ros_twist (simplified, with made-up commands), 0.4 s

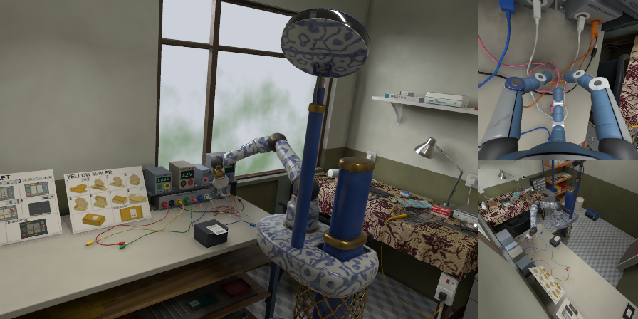R 646 5 99, 31 -42 -85, -44 -86 26, 24, tips 0 -20 147, 17 10 147, -17 10 147. Base. Camera -876 1141 818, 75 -61 -26, -61 -79 9

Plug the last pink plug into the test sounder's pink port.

twist: {linear: {x: -0.035, y: -0.010, z: 0.004}, angular: {x: 0.07, y: 0.05, z: -0.69}}
gripper: {position: 0.025}
thumb: {thumb_x: 0.000, thumb_y: 0.000, thumb_z: 0.000}
index: {index_x: 0.000, index_y: 0.000, index_z: 0.000}
middle: {middle_x: 0.000, middle_y: 0.000, middle_z: 0.000}
cmd_vel: {linear: {x: 0.000, y: 0.000}, angular: {z: 0.000}}
